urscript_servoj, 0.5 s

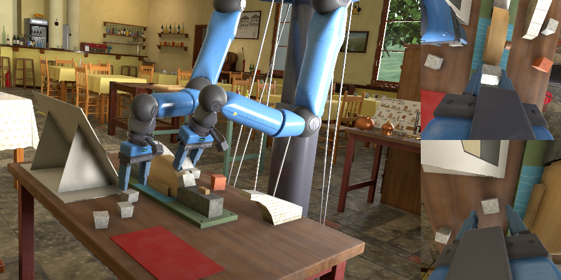R joints -24 25 66 -8 -92 99, 546 -39 860, 3 -13 -99, -97 -25 0, 64. L joints -13 0 107 27 -100 -71, 423 36 924, 0 -45 -89, -100 0 0, 39. Torso joints 763. Base. Camera 1118 947 1227, -64 -74 -20, -77 64 8
servoj([-0.4227, 0.4284, 1.1597, -0.1350, -1.6121, 1.7316]) # right
rq_move(81) # right
servoj([-0.2226, 0.0029, 1.8678, 0.4673, -1.7411, -1.2342]) # left
rq_move(149) # left
set_torso([0.763])
set_base([0.000, 0.000, 0.0000])

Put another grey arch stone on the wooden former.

servoj([-0.4196, 0.4273, 1.1046, -0.1389, -1.5498, 1.7459]) # right
servoj([-0.2189, -0.0051, 1.8533, 0.4723, -1.7132, -1.2492]) # left
rq_move(179) # left
set_base([0.000, 0.000, 0.0001])
